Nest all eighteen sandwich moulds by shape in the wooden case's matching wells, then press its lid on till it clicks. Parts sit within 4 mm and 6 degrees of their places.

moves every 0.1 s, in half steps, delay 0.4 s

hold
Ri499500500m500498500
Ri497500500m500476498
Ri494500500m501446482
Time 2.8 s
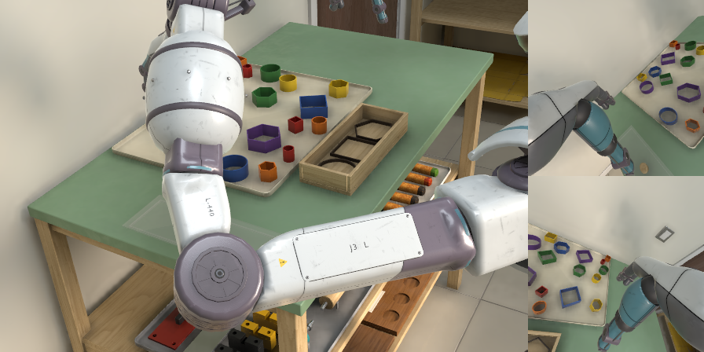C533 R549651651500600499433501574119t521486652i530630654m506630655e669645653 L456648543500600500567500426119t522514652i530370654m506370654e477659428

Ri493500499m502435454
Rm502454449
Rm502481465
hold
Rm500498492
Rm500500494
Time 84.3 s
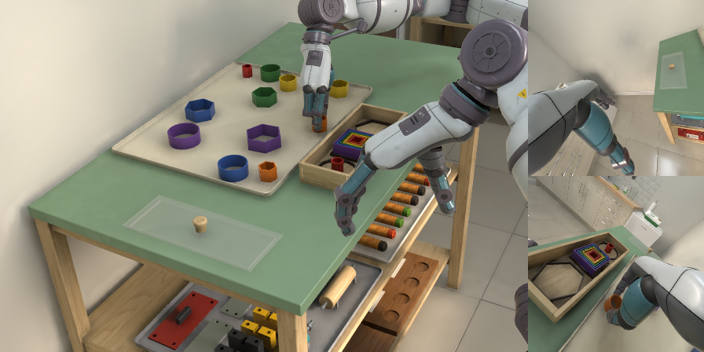C533 R523702617500600500470500405017t522530653i523581655m509555587e623665700 L539648450500600500599500513119t522514652i530370654m506370654e618651367

R512484401500494500500m500500496e452490478
R513496397500494498500e450496476
R513500395498494500500m500501498e445494470
R513508397500494500500
R512512399500494500500
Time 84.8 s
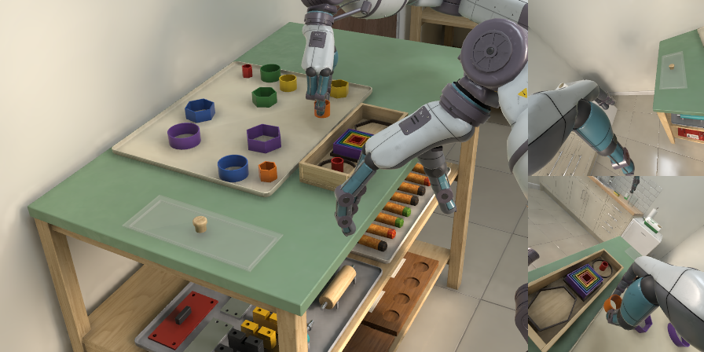C533 R525688605500600500473500404017t522530653i523581655m509555581e616658697 L539648450500600500599500513119t522514652i530370654m506370654e618651367

R510516405498494500500
R510516423e457500471
R507512445
R506506471
hold
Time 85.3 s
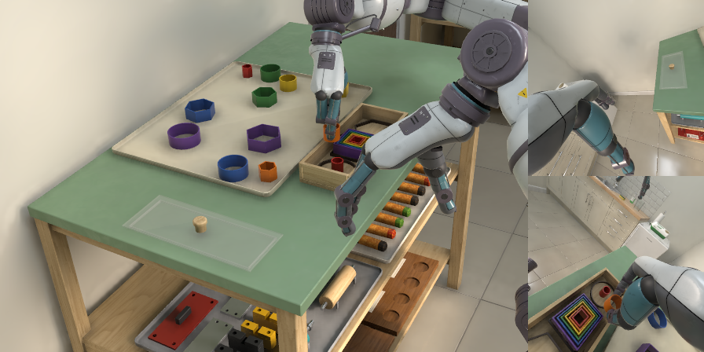C533 R528689579500600501478501403018t522530653i523581655m509556578e602657690 L539648450500600500599500513119t522514652i530370654m506370654e618651367

hold
hold
hold
R498502498
R498504496
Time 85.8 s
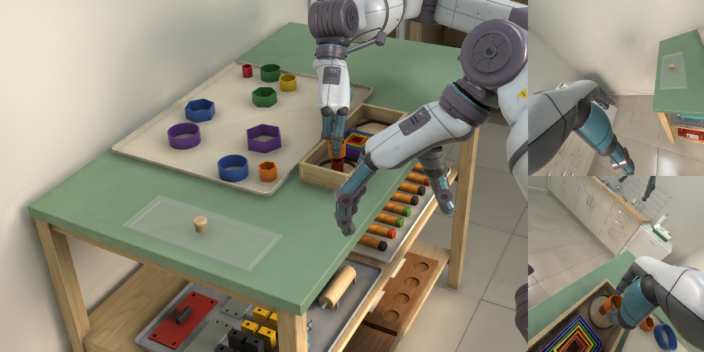C533 R529691569500600500479500402018t522530653i523581655m509556578e595658685 L539648450500600500599500513119t522514652i530370654m506370654e618651367

R498508496
R500510498
R500510500
R500510502
R500510500
R500512500
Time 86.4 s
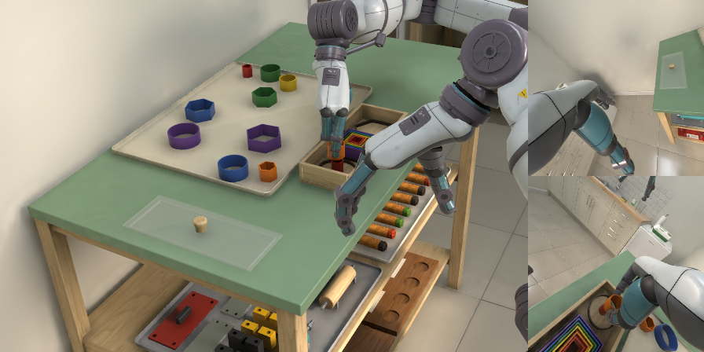C533 R529692568500600500479500402018t522530653i523581655m509556578e595658685 L539648450500600500599500513119t522514652i530370654m506370654e618651367

R500512500
R500512500
R500512500
R500512500
R500510500
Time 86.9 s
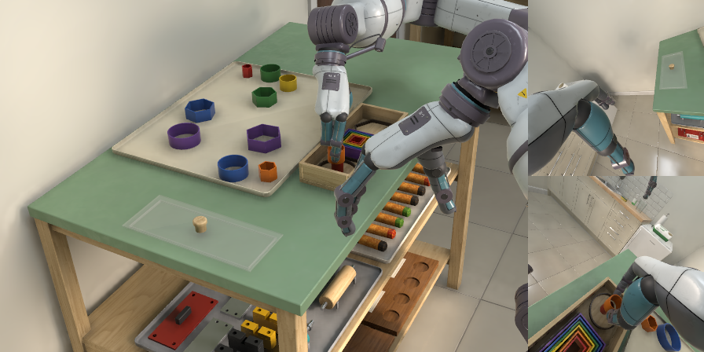C533 R529695568500600500479500402018t522530653i523581655m509556578e595660685 L539648450500600500599500513119t522514652i530370654m506370654e618651367

R500510500
R500510502
R500512502
R500510500
R500510500
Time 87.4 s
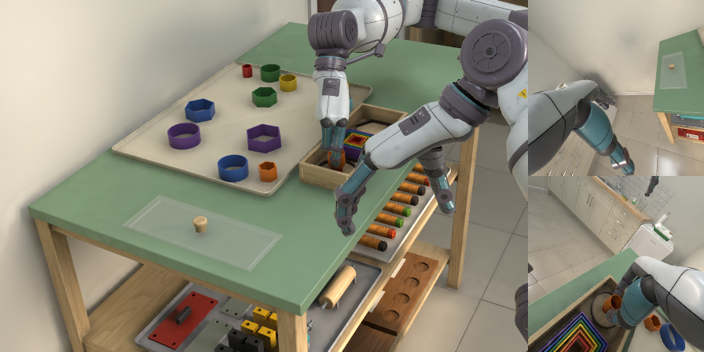C533 R529698568500600500479500402018t522530653i523581655m509556578e596661685 L539648450500600500599500513119t522514652i530370654m506370654e618651367

R500510500
R500512500
R500510500
Re500496500
hold
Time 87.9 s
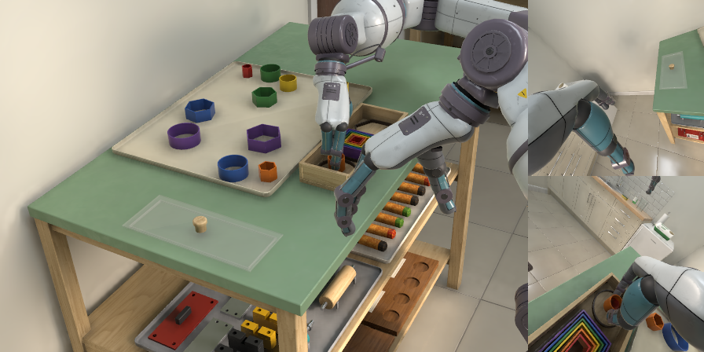C533 R529700569500600500479500402018t522530653i523581655m509556578e596663685 L539648450500600500599500513119t522514652i530370654m506370654e618651367

hold
hold
Rt500505499i501495499
R500498500t499500500i500499500
Rt500499500i500501500
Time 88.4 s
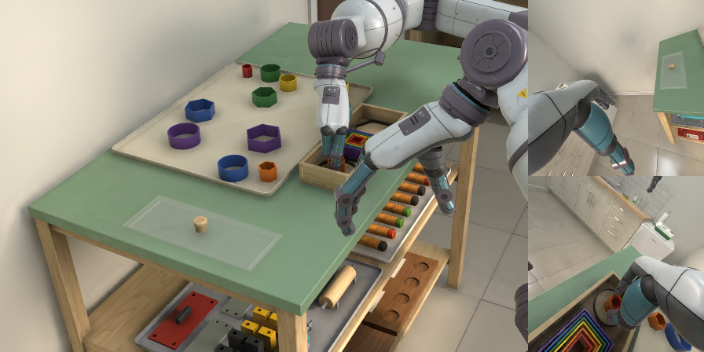C533 R529702569500600500479500402018t522530653i523581655m509556578e596663686 L539648450500600500599500513119t522514652i530370654m506370654e618651367

hold
Rt501499500i500501500
Ri500501500
R500496500t500495500i499505500m500500501
R500490500t500494500i499508499m500499507
R500472500t499496500m500498509
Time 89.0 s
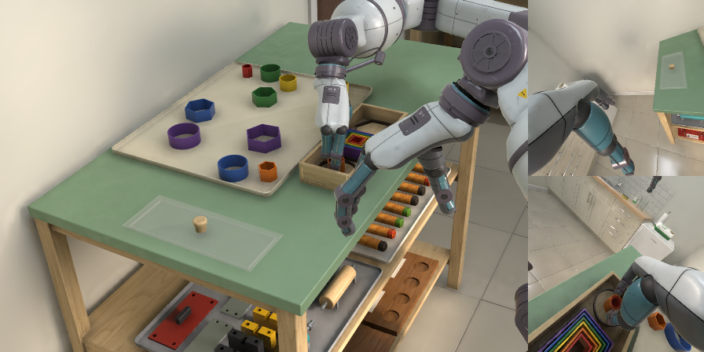C533 R529702569500600500479500402020t521528653i523583655m509556578e596663686 L539648450500600500599500513119t522514652i530370654m506370654e618651367

R500454504t500502500i500501500m500499509
R498436518500502500500t500499500i500502500m500500507e506470505
R493432539500506500500t500495500i500505500m500501505e521466516
R486450569500510500500t500491500i499508500e538476525
R482478594500512500500t500494500e553494534
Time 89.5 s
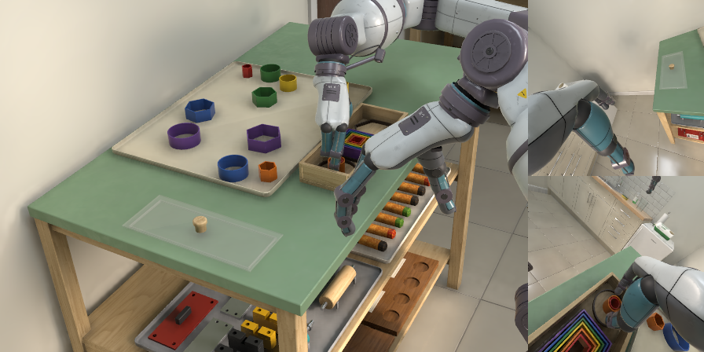C533 R529699569500600500479500402029t522523653i522590655m509554585e596662685 L539648450500600500599500513119t522514652i530370654m506370654e618651367

R477500608500514500500t500498500e561506537
R477508610500514498500t500501500e561508535
R477508608500514500500
R479508608502514500500m500500501
R479508608502514500500
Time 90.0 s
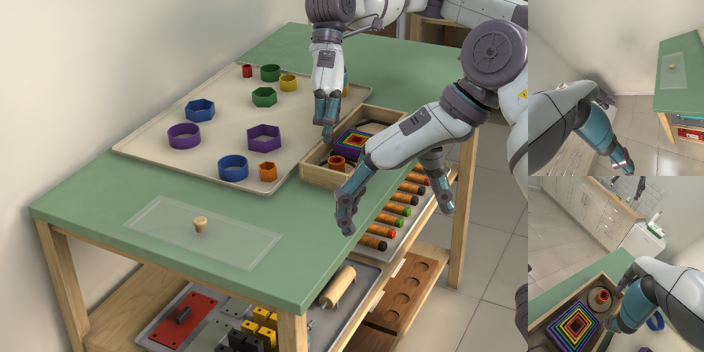C533 R527686581500600500473500404038t521517653i521597655m509555592e603656690 L539648449500600500599500513119t522514652i530370654m506370654e618651367

R477508606502514500500e542502519
R477510608500514500500e544498518
R477508608500514500500
R479508608502514500500
R479508606502514500500
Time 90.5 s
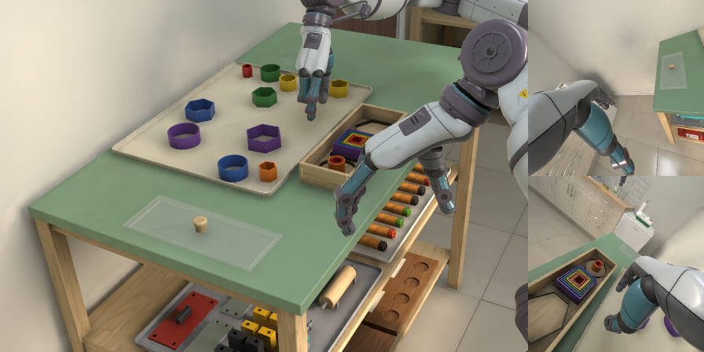C533 R521688609500600499461499408038t521518653i521598655m509555593e617659698 L539648449500600500599500513119t522514652i530370654m506370654e619651367

R477508606502514500500e523498508
R477508608502514500500e519496506
R477510608502514500500e514496505
R479512606502514502500
R479514604502512502500
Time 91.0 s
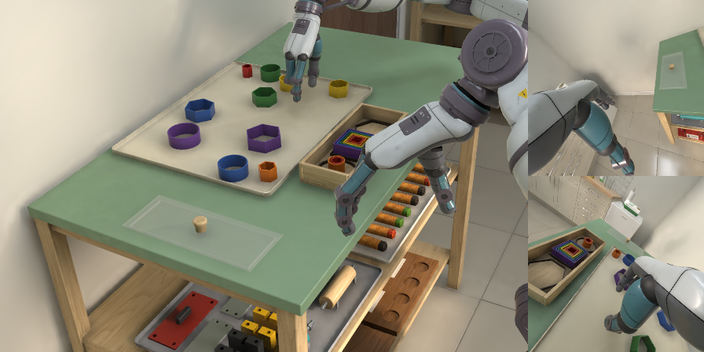C533 R515691636500600499450499413038t521518653i521598655m509555593e627660701 L539648450500600500599500513119t522514652i530370654m506370654e618651367

R480516600502508500500
R483516582502504500500
R487514559
R493506531
hold
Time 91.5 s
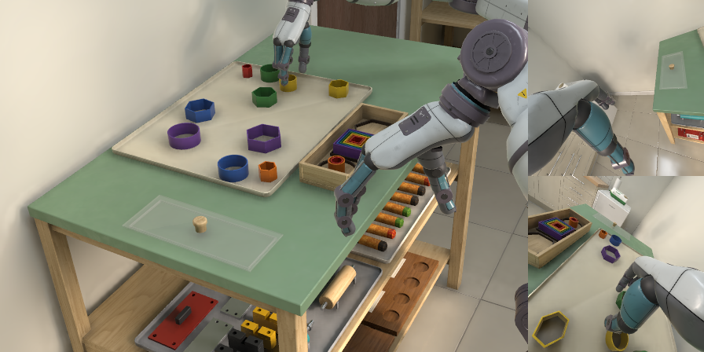C533 R510693664500600499440500420038t521518653i521598655m509555593e631660703 L539648450500600500599500513119t522514652i530370654m506370654e618651367

hold
hold
hold
R498514500e500498500
R498530502t500502500i500498500e506500501
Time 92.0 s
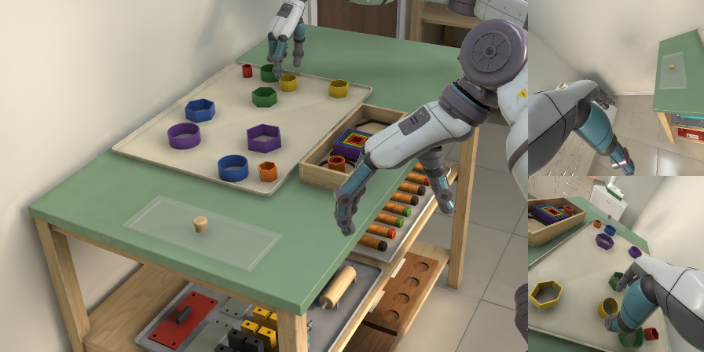C533 R507696677500600500439500421038t521518653i521598655m509555593e629662702 L539648450500600500599500513119t522514652i530370654m506370654e618651367

R500538502t500505500i501494500
R500538500
R500522500t500504500i501494500
R500510500t500504500i501494500
Rt500504500i500494500
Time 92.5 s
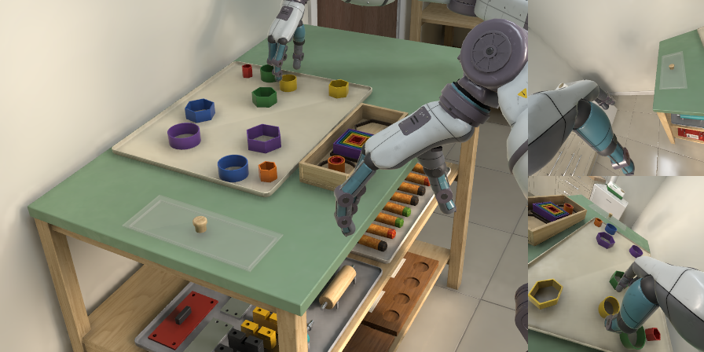C533 R507699677500600500439500421037t521518653i521598655m509555593e629661702 L539648449500600500599500513119t522514652i530370654m506370654e618651367

Rt500504500i500494500
Rt500501500i500497500
Rt501505499i501495499m500500498
Rt501509499i501491498m500499496
R500496500i501491498
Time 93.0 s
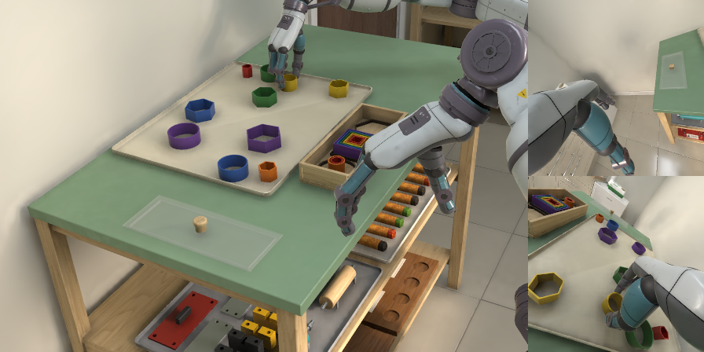C533 R507704677500600500439500421027t521524653i523588655m509555593e630663702 L539648450500600500599500513119t522514652i530370654m506370654e618651367

R500478500t500511498i501489498m500500496
R500456498m500500496
R503432486500496500500t501511498m500500496
R507422467500492500500m500500496
R513438435500486500500e490478497
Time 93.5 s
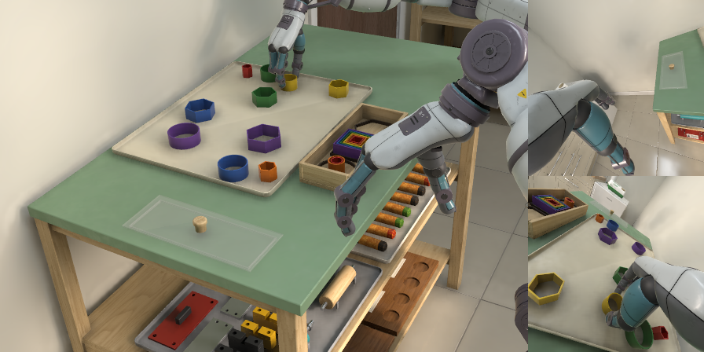C533 R507703677500600500439500421025t521525653i522586655m509554589e630663702 L539648450500600500599500513119t522514652i530370654m506370654e618651367

R518466408500482500500m500500496e490488497
R521488392500480498500e492492497
R523496392500482498500m500500497
R523500392498480498500m500501498
R523502390498480500500
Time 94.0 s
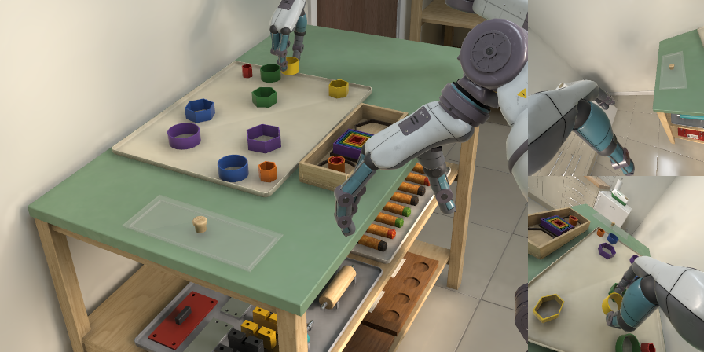C533 R509688668500600500445500417024t521525653i522586655m509554583e628659702 L539648450500600500599500513119t522514652i530370654m506370654e618651367

R521502390498480500500
R521500390498480500500e471498488
R523500392498482498500e467496487
R523500392500482498500e460496483
R523502392500480500500e460502483
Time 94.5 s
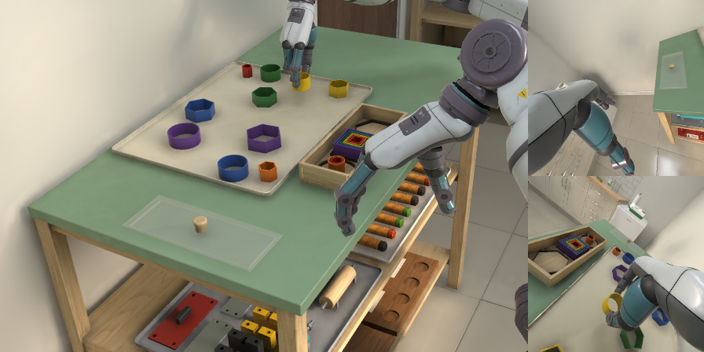C533 R514687640500600501460501409025t521525653i522586655m509555579e625659701 L539648450500600500599500513119t522514652i530370654m506370654e618651367

R521500392498480500500e456500480
R523502392498480500500e454502478
R523500390498480498500e443500471
R523502392498482498500e443500469
R521506392498482500500e443504467
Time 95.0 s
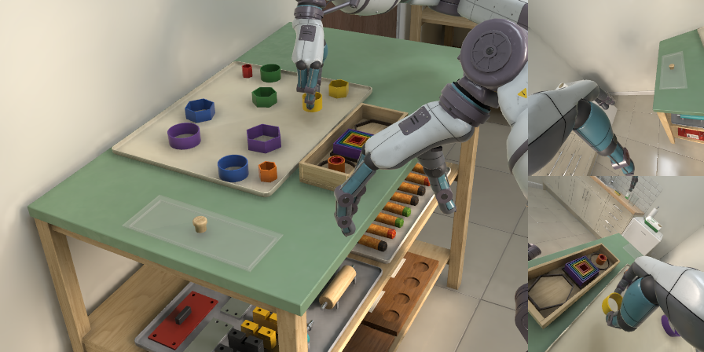C533 R520687613500600501476501403025t521525653i522586655m509555579e616658697 L539648450500600500599500513119t522514652i530370654m506370654e618651367

R521512394500484500500e443504463
R520516398500488500500e445504462
R517516416498492500500e459502471
R513516441
R507508469498500500500
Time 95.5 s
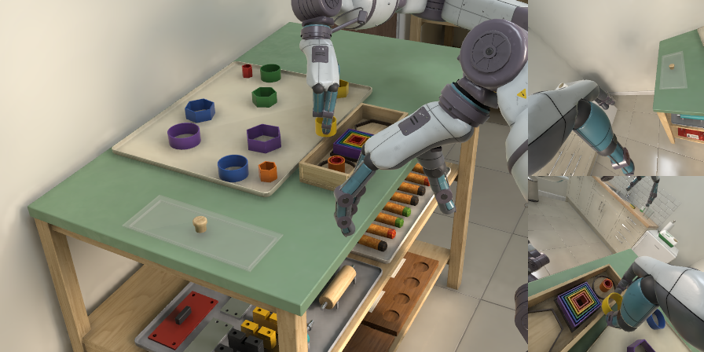C533 R526688585500600500492500400025t521525653i522586655m509555579e602658690 L539648450500600500599500513119t522514652i530370654m506370654e618652368

hold
hold
hold
hold
hold
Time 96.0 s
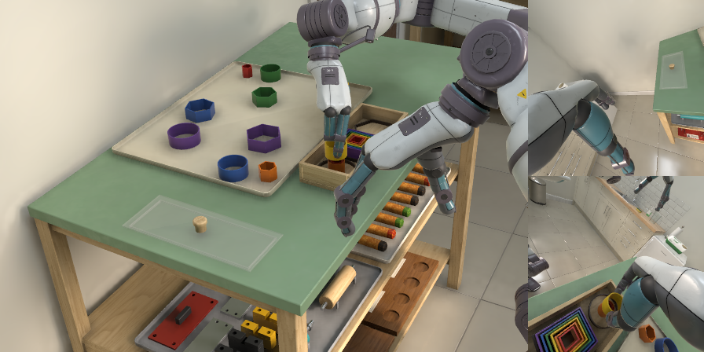C533 R529691569500600501497501400025t521525653i522586655m509555579e592659683 L539648449500600500599500513119t522514652i530370654m506370654e618651367

R500504498
R500508498
R500510498
R500510500
R500512500
R500512500
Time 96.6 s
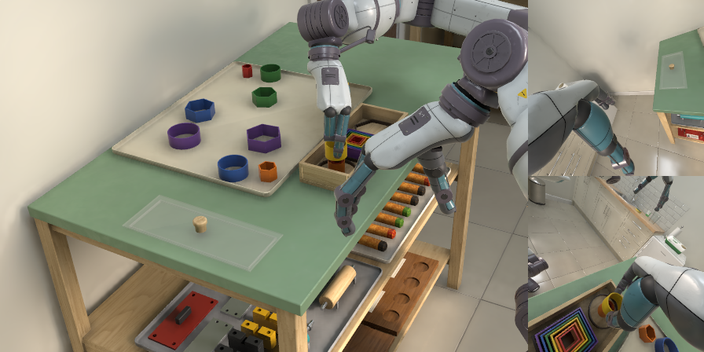C533 R529692569500600500496500400025t521525653i522586655m509555579e592659683 L539648450500600500599500513119t522514652i530370654m506370654e618651367

R500512500
R500512500
R500512500
R500510500
R500510500
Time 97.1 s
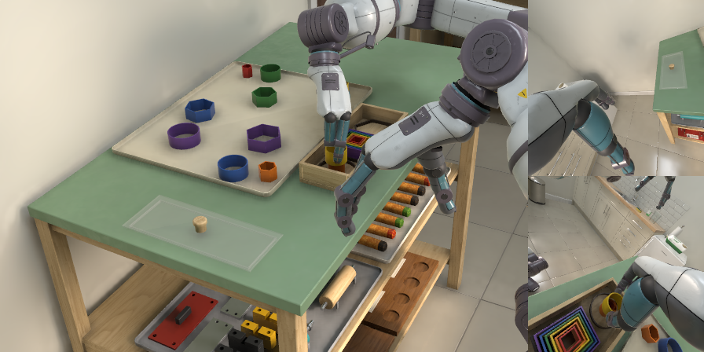C533 R529695569500600500496500400025t521525653i522586655m509555579e593661683 L539648450500600500599500513119t522514652i530370654m506370654e618651367

R502510500
R502512500
R500512500
R500512500
R500512500
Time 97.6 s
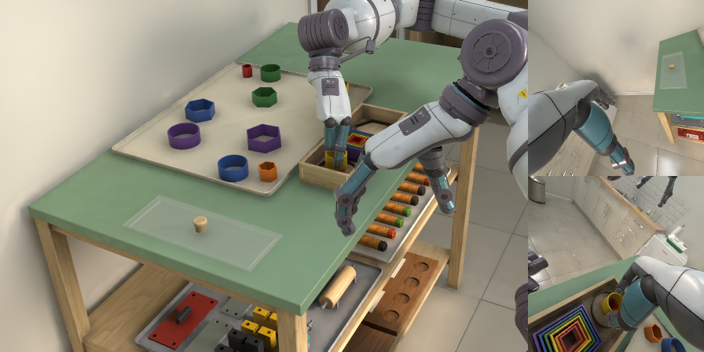C533 R529697569500600500496500400025t521525653i522586655m509555579e593662683 L539648450500600500599500513119t522514652i530370654m506370654e618651367

R500512500
R500508500
hold
hold
R500502500t501508499i501492498m500501499
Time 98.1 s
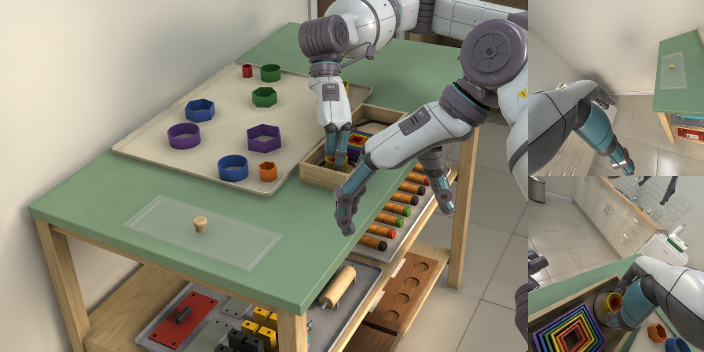C533 R530701569500600500496500400025t521525653i522586655m509555579e593664683 L539648450500600500599500513119t522514652i530370654m506370654e618651367

Rt500503500i500497500m500500499
Rt500499500i500501500m500499500
Rm500499501
Rt500499500i500501500
Rt500499500
R500494500t500497500i499503500
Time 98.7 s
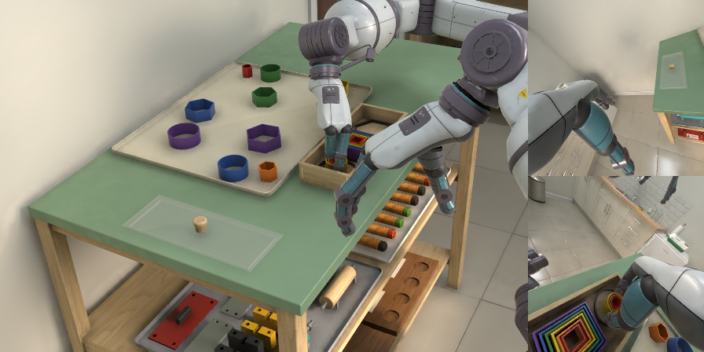C533 R530702569500600500496500400026t521525653i522587655m509555579e593665683 L539648450500600500599500513119t522514652i530370654m506370654e618651367

R500486500t500494500i499508500m500500504e500486502
R500468500t500496500i499507500m500500507
R498450504t501502500i500500499m500499509
R494434523500504500500t501500500i500501499m500500507
R488430547500510500500t501496500i500504500m500500505
R478452578500516500500t500491500i500509500m500500503e543476531
R474480600500520498500i500507500m500500502e555488538
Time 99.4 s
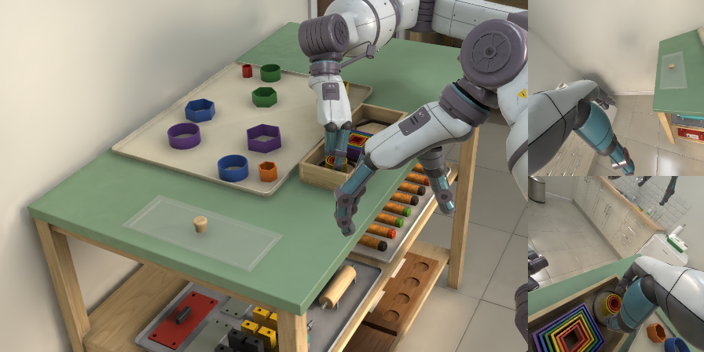C533 R530699569500600500496500400035t521519653i521595655m509554584e593662683 L539648450500600500599500513119t522514652i530370654m506370654e618651367

R469502613500522498500t500497500e561498539
R467508613500522500500e559504535
R467508611500522500500i500501500e559504533
R469506611502524500500
R469506613502524500500
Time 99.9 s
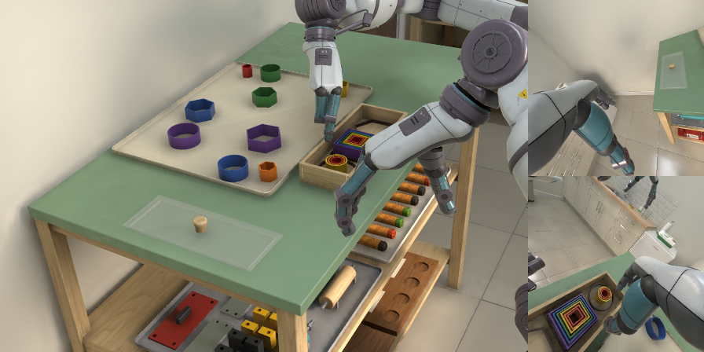C533 R526686583500600500487500401044t521513653i521602655m509554592e600657689 L539648449500600500599500513119t522514652i530370654m506370654e618651367

R469508613502522502500
R469510613502522500500e542500519
R469508611502522500500e535496515
R469506611502522500500e533496513
R469508611502522502500e529502512
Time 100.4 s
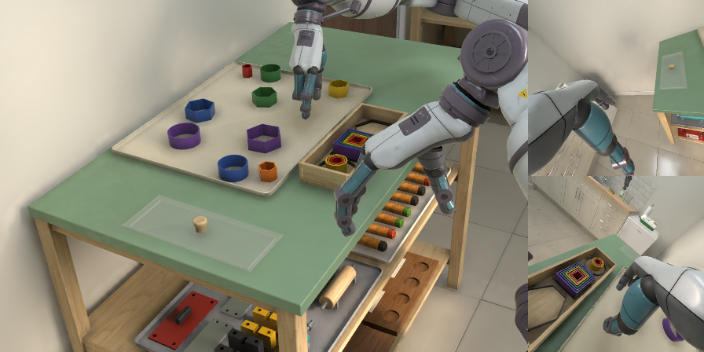C533 R518687611501600499467500406045t522513653i521603655m509554592e614658696 L539648449500600500599500513119t522514652i530370654m506370654e619651367

R469508611500522502500e521502508
R469508611500522500500e517498507
R469506613502524500500
R469506611502524502500
R469508611502522502500
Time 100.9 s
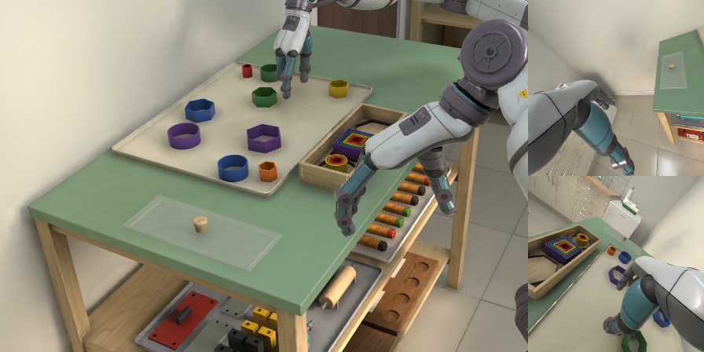C533 R510690640500600500449500414045t521513653i521603655m509554592e623659700 L539648449500600500599500513119t522514652i530370654m506370654e619651367

R469512611502522502500
R469514609502518500500e488500495
R468516603502514500500e479496492
R473514585e477498490
R481514564e481502492
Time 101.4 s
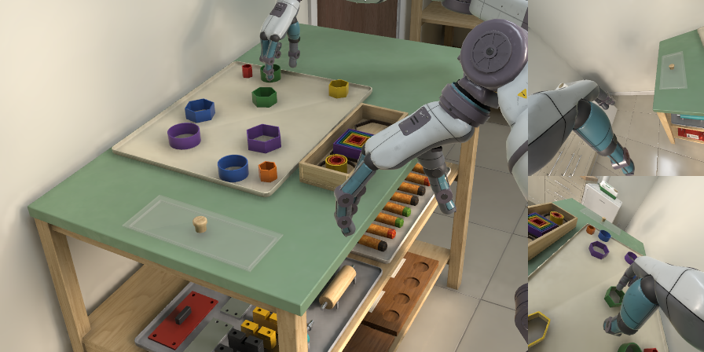C533 R502692668500600499433500426045t521513653i521603655m509554592e625659701 L539648449500600500599500513119t522514652i530370654m506370654e618651367

R491508533e490502495
R495502510e498498498
hold
hold
hold
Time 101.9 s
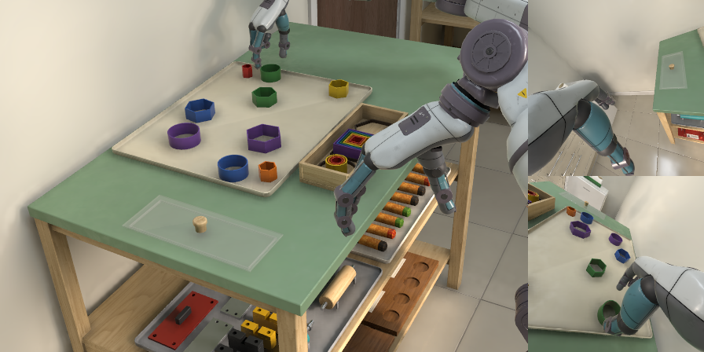C533 R495695692501600499426500433045t521513653i521603655m509554592e621660699 L539648450500600500599500513119t522514652i530370654m506370654e618651367

hold
R500518502
R500534504t500502500i500498500
R500544504t500505500i500495500
R500540502i500495500
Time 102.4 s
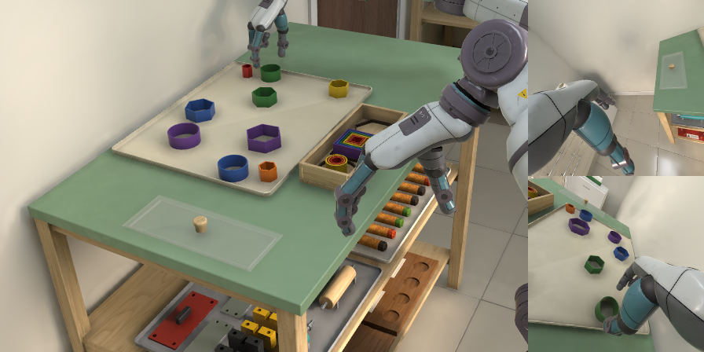C533 R495696694500600500426500433045t521513653i521603655m509554592e620659699 L539648449500600500599500513119t522514652i530370654m506370654e618651367

R500526500t500504500i500495500
Rt500504500i500495500
R500500498t500504500i500495500
Rt500504500i501495500
Rt500504500i501495500
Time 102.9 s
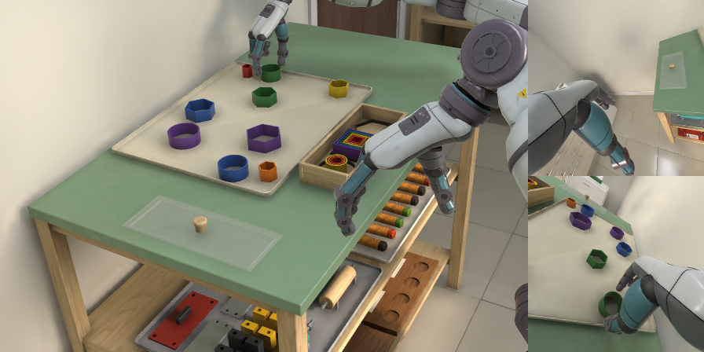C533 R495703694501600500426500433039t522517653i521599655m509554592e621662699 L539648450500600500599500513119t522514652i530370654m506370654e618651367

Rt500502500i500498500
Rt500505499i500495499m500500498
R502496500t501509499i501491499m500499496
R500478500
R502452498t501510499i501490499m500500496
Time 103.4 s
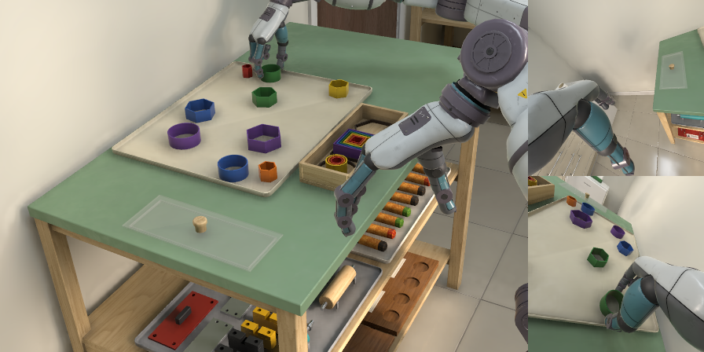C533 R495704694500600500426500433033t521520654i522593655m509554592e621663699 L539648450500600500599500513119t522514652i530370654m506370654e618651367

R504426482500504500500m500500496e504470502
R511416461500506500500m500500496e512468505
R520436430500508500500m500500496e525476510
R528466403500510500500e539486515
R531488389500512500500m500500496 Le500500500
R531496385498512500500
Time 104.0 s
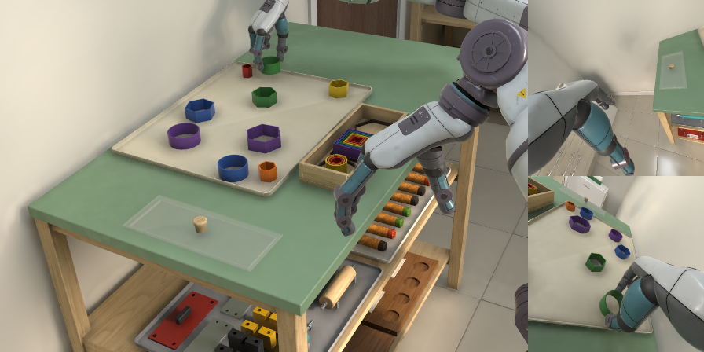C533 R495696693500600500426500433031t522521653i522592655m509554586e621660699 L539648450500600500599500513119t522514652i530370654m506370654e618651367

R531498385498512500500
R533504385498512500500m500502499
R531502385498510500500
R531500385498510500500
R531500385498512500500e496490498
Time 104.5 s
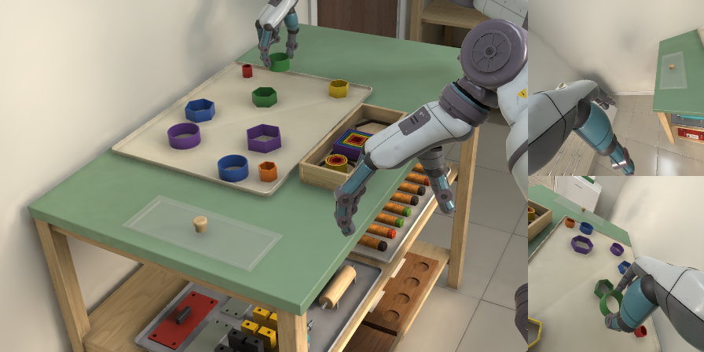C533 R501687670500600501420501440031t522521653i522592655m509554580e629655702 L539648450500600500599500513119t522514652i530370654m506370654e618651367

R533500385498512500500
R533500385498512500500
R531500385498510500500
R531500387500510500500e463490487
R531500385500510500500e456484484
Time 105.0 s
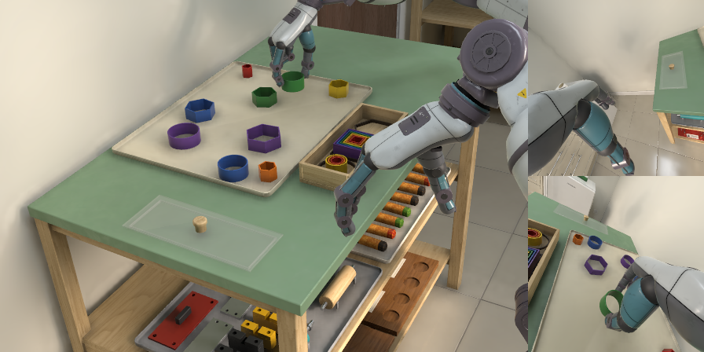C533 R510687641500600501414500449032t522521653i522592655m509556579e631655703 L539648450500600500599500513119t522514652i530370654m506370654e618651367

R533500385498512500500e452482480
R533500385498512500500
R533504387498512500500
R531504387500510500500e427486464
R529510387500508500500e420484455
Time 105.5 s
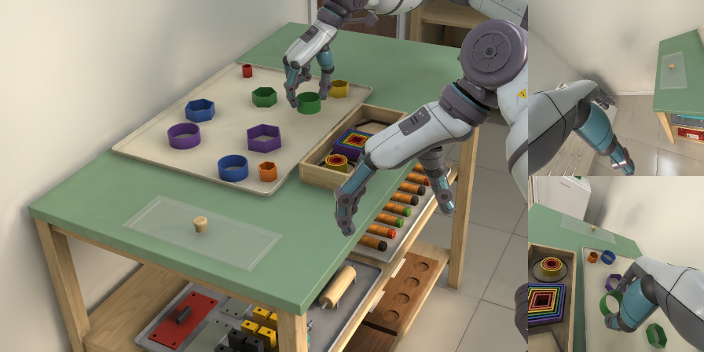C533 R518687612500600501409500458032t522521653i522592655m509556579e623653700 L539648450500600500599500513119t522514652i530370654m506370654e618651368

R529514391500506500500e420488451
R525518410e432496456
R519516436e451498466
R509510467
hold
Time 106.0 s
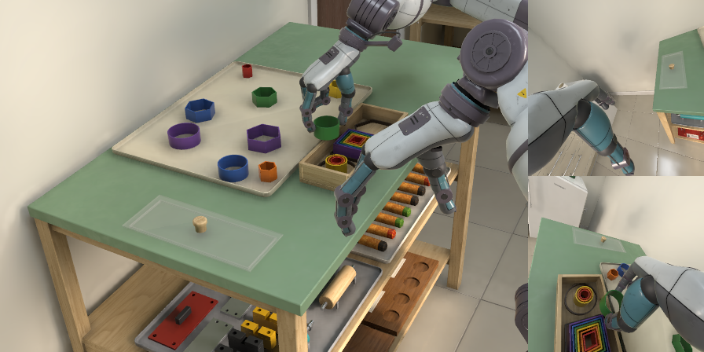C533 R526688583500600500405500467032t522521653i522592655m509556579e607649692 L539648450500600500599500513119t522514652i530370654m506370654e618651367

R500500500
hold
hold
R498500502500502498500
R497502506
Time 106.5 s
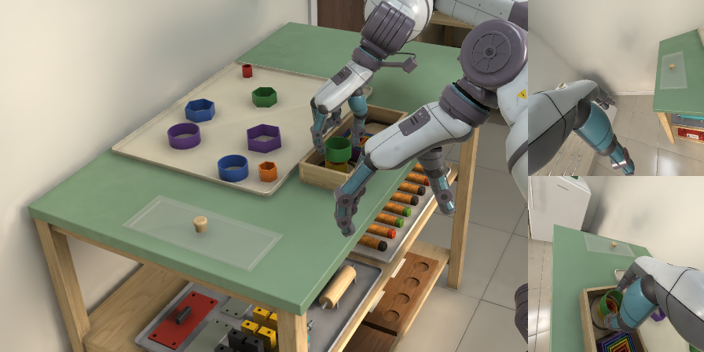C533 R530691568500600500405500469032t522521653i522592655m509556579e596648685 L539648449500600500599500513119t522514652i530370654m506370654e618651368

R495506506498500498500
R496510504
R498510502
R500510500
R500512500
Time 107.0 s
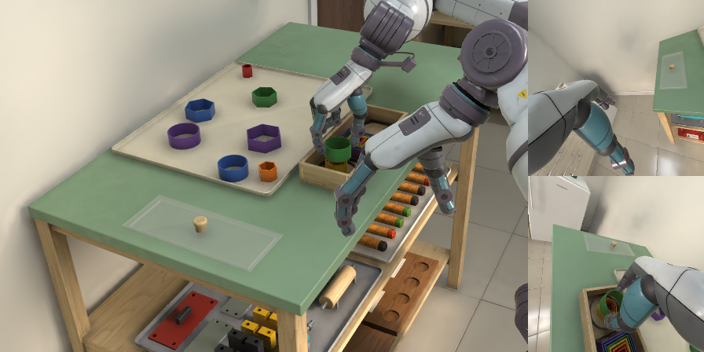C533 R529691569500600500405500469032t522521653i522592655m509556579e596649685 L539648449500600500599500513119t522514652i530370654m506370654e618651367

R500512500
R500512500
R500510500
R500510500
R502510500
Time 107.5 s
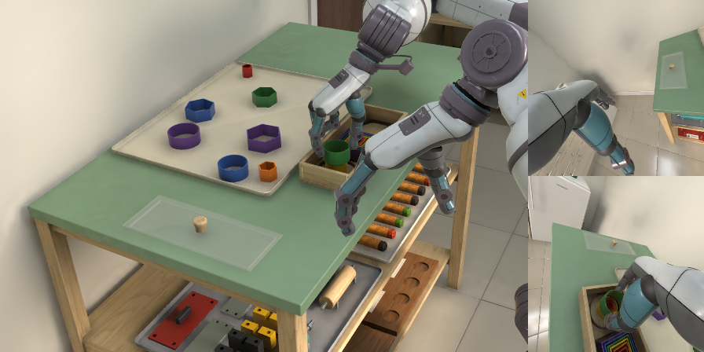C533 R529694569501600499405501469032t522521653i522592655m509556579e597651686 L539648449500600500599500513119t522514652i530370654m506370654e618651367

R502512500
R500512500
R500512500
R500510500
R500510500
